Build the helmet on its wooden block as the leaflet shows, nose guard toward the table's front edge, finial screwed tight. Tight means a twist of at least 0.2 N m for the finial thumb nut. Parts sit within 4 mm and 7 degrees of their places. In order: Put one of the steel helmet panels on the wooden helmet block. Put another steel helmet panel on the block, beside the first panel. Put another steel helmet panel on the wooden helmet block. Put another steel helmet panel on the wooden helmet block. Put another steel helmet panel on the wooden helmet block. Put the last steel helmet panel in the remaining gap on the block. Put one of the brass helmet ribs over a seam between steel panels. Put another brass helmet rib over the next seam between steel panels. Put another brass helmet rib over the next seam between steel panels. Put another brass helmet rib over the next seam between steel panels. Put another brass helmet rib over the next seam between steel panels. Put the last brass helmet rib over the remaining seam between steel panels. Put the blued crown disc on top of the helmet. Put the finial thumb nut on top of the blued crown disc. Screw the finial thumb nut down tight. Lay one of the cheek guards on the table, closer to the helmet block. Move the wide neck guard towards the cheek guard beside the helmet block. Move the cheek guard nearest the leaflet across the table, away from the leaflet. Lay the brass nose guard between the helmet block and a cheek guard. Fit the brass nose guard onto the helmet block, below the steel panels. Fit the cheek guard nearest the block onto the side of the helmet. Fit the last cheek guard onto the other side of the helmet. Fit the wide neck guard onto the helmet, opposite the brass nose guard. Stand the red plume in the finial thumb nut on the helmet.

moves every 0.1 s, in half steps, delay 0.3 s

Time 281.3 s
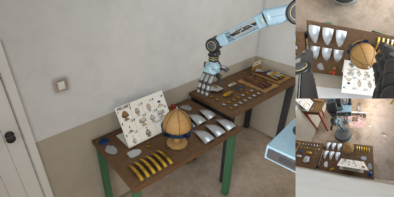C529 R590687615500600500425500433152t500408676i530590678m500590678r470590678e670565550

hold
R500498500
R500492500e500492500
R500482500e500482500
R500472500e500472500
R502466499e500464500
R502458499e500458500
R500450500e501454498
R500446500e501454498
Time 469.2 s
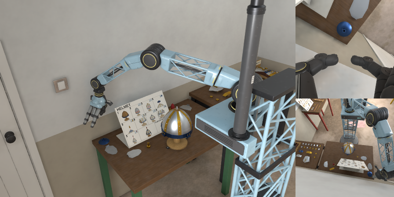C529 R401744634484598507458500409028t500473658i530625657m500524660r470623659e501620581

R500536500e500536500
R502534499e500534500
R500536500e500536500
R500536500e500536500
R500534500e499536498
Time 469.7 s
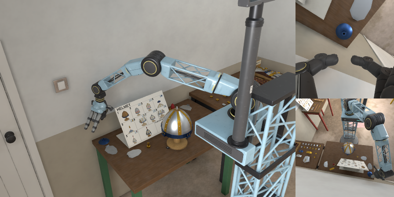C529 R401754634484599507458500409028t500473658i530625657m500524660r470623659e502630581

R500536500e500536500
R500534500e502534499
R501536502e502536499
R500538500e499540498
R502540499e500540500
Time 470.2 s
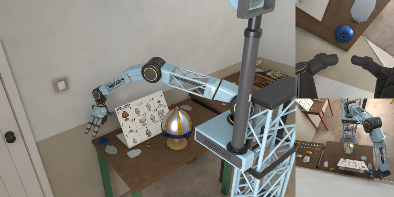C529 R401763634484599507458500409028t500473658i530625657m500524660r470623659e501639581

R500538500e502538499
R501540502e500540500
R500536500e500536500
R500532500e500532500
R502530499e502530499
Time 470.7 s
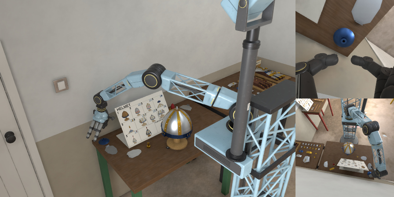C529 R401773634484598507458500409028t500473658i530625657m500524660r470623659e502649581

R502530499e502532499
R500524500e502528499
R500514500e502518499
Re499508498
hold
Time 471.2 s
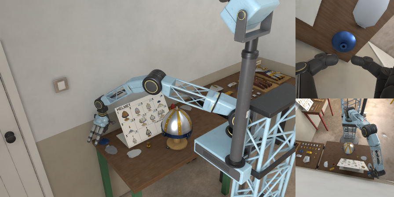C529 R401781634484598507458500409028t500473658i530625657m500524660r470623659e502658581

hold
hold
hold
R500514500
R500526500
R501524502
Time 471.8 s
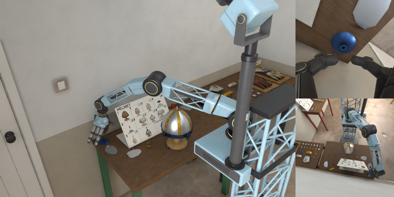C529 R401782634484599507458500409028t500473658i530625657m500524660r470623659e502660580

R501508502
hold
hold
hold
R501514502
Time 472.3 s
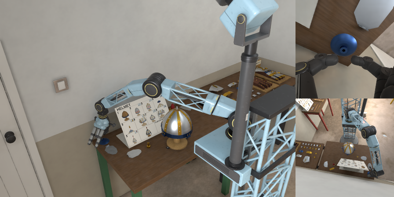C529 R401786634484599507458500409028t500473658i530625657m500524660r470623659e501663581

R499528504
R499536504502500501500
R501530502
R502524499
R502524499
R500516500
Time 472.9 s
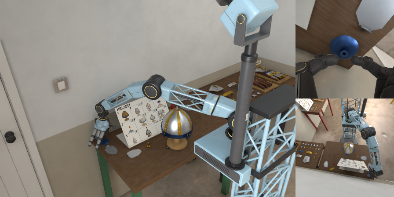C529 R401791634484598507458500409028t500473658i530625657m500524660r470623659e501666581

hold
Rt500504501m500497501r500502498
Rt500505501m500496501
hold
Rt500504500m500495500
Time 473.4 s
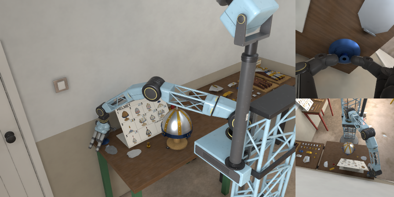C529 R401795634484598508458501409027t500474657i530625657m500524659r470623659e500669581

Rt500498500m500495500
Rm500495500
Rt500500499m500498499
Rt500504498i500495505m500496497r500499500
Rt500507497i500493506m500492495r500495504
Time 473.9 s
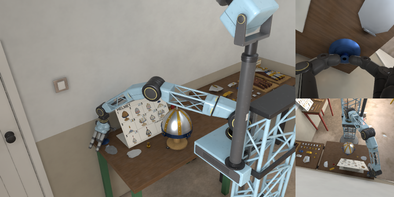C529 R401795634484598508458501409017t500478658i530625657m500519660r470622660e500669581

Ri500493506m500491496r500492506
Rt500506498i500492506m500490496r500494505
Ri500492506r500496503
Rt500506498i500492506r500498501
Ri500492505
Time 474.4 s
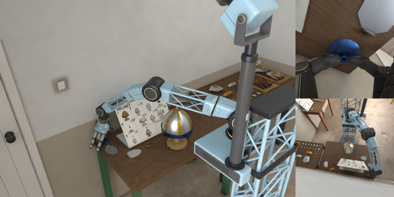C529 R401795634484598508458501409015t500479656i530619662m500517658r470614666e500669581

Ri500492505r500498501
R500494500i500493504r500496503
R500482500i500492504r500494503
R501462496t500507497m500489495r500496502
R503444489499500498500t500507497i500494503r500499500
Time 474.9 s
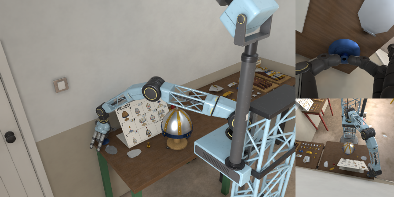C529 R401795634484598508458501409014t500479657i530607670m500517659r470608670e500669581

R510430468503500495500i500494503r500497501
R520426443506500492500
R532424425508500490500t500508497r500495502
R544422424508500490500m500489495r500495502
R557422435508502490500r500495502
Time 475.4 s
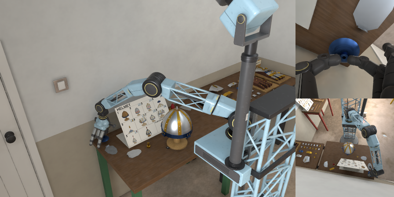C529 R402785632485598509457501410013t500479657i530598675m500516659r470603673e501659579

R569420447506504490500
R580424458502506491500
R587428471500508494500e547406457
R594432481500510494500
R597434491498510494500
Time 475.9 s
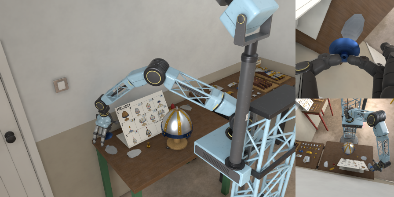C529 R414766615491598515457510410013t500480658i530595676m500516660r470596676e506632562

R601438500497512497500
R606444509495514497500
R607446513496514499500
R604450518496514499500
R605452522496514501500
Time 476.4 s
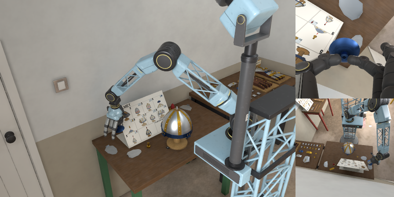C529 R437749611495599516450511414013t500480658i530595676m500516660r470595676e520609555

R606454526496514501500e570442500
R606456526496514501500e570446498
R607458528496514501500e572450500
R607460530497516503500
R609460529497516503500
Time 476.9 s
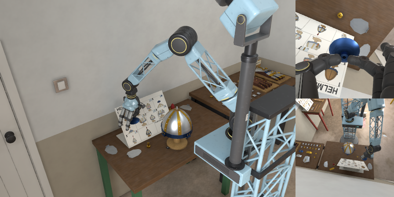C529 R464736615495599513440507421013t500480658i530595676m500516660r470595676e539592555

R608462527499514502500
R608464525499514504500
R610466525499516504500
R611466523499516504500
R608468519501516502500
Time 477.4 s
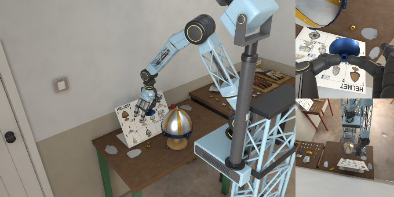C529 R492726622493599512430503429013t500480658i530595676m500516660r470595676e559579555

R602470517502516501500
R587474515502512501500
R565482512501508502500
R539490506500506500500
R517496502
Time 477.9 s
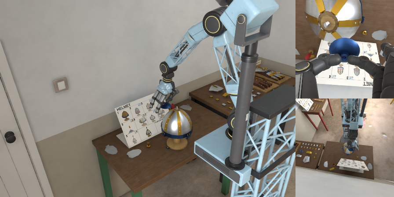C529 R519718627490599513421500439012t500480658i530595676m500516660r470595676e580571552

hold
R502498499
hold
hold
hold
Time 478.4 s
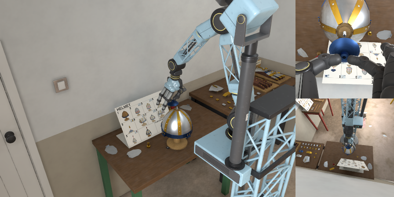C529 R529715628490598514418500443012t500480658i530595676m500516660r470595676e586569549

R511500485
R522500472502500499500
R531500461
R529502461501500498500
R518514473
R509524485
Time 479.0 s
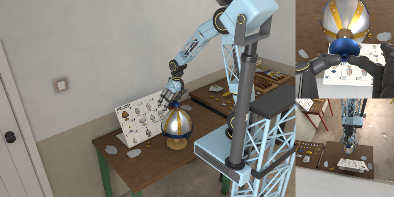C529 R532715625490598515418501443012t500480658i530595676m500516660r470595676e588568548

R503526495
R502522499
R500518500
R500520500
R500520500e479506506
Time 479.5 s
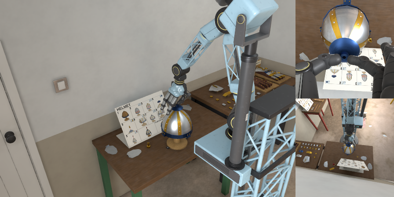C529 R535720620491598515418502443012t500480658i530595676m500516660r470595676e590568546

R500520500
R500514500
hold
hold
hold
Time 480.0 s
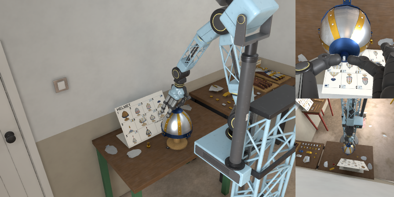C529 R535725620492598515418502443012t500480658i530595676m500516660r470595676e586569548

hold
R500502500t500504498m500494498
Rt500499500m500499500
Rm500501500
Rt500499500
Rt500498500m500502500
Rm500502500
Rt500494500i500502499m500506500r500502499
Rt500492500i500516492m500509500r500515492
Rt500494500i500522487m500507500r500517491
Ri500520487r500516490
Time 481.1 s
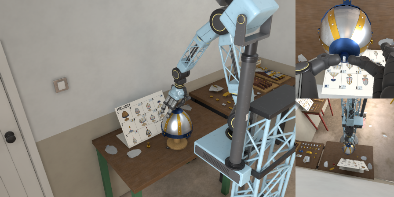C529 R535726620491598515418502443016t500478658i530595676m500517660r470595676e585569548

Rt500500499i500511491r500515490
Ri500509493r500513490
R500492500i500507494r500510492
R500476500i500505496
R500462500t500500501i500505496
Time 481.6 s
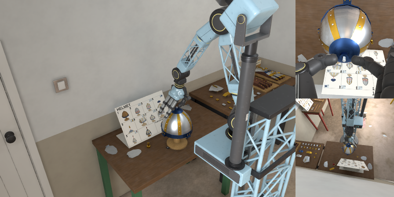C529 R535726620491598515418502443030t500472658i530614666m500525660r470614665e585569548

R500454500i500508493r500503497
R500456500i500505496
R500462500i500503497
R500474500r500503497
R500488500
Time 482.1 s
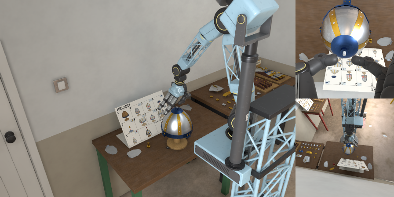C529 R535719620491598515418502443030t500472658i530622660m500525660r470620661e590568545

R500496500r500503497
Rr500503497
Rr500503497
Rr500503497
Rr500504496
